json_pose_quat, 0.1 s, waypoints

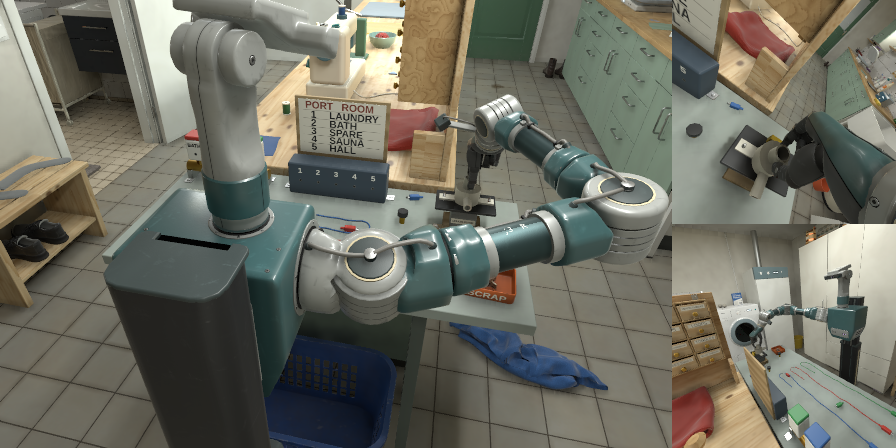R 594 -322 1026, 1 1 -100, 100 0 1, 13, tips 14 27 124, 15 65 125, 7 45 63, -10 43 57, -22 42 52. Base. Camera -380 -223 1558, 80 18 -58, 22 -97 0
{"arm": {"position": [0.594, -0.322, 1.026], "rotation": [0.001, 0.707, 0.707, 0.008], "gripper": 0.013, "thumb": [0.014, 0.027, 0.124], "index": [0.015, 0.065, 0.125], "middle": [0.007, 0.045, 0.063], "ring": [-0.010, 0.043, 0.057], "little": [-0.022, 0.042, 0.052]}, "base": [0.000, 0.000, 0.000]}

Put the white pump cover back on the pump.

{"arm": {"position": [0.594, -0.322, 1.018], "rotation": [0.002, 0.707, 0.707, 0.004], "gripper": 0.000, "thumb": [0.015, 0.035, 0.122], "index": [0.016, 0.058, 0.123], "middle": [0.006, 0.045, 0.064], "little": [-0.021, 0.042, 0.052]}}
